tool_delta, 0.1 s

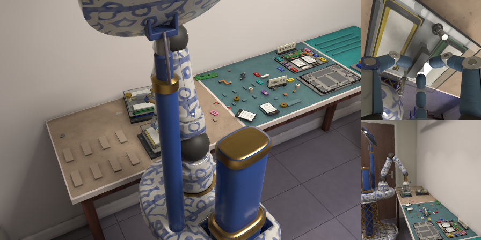R -95 978 1118, 3 100 0, 89 -3 45, 32, tips 0 -25 133, 20 12 132, -20 12 132. Base. Camera 1046, -2 64 77, 100 4 0

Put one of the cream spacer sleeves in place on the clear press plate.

R500511479500500502501t500500500i500500500m500500500 B500500500
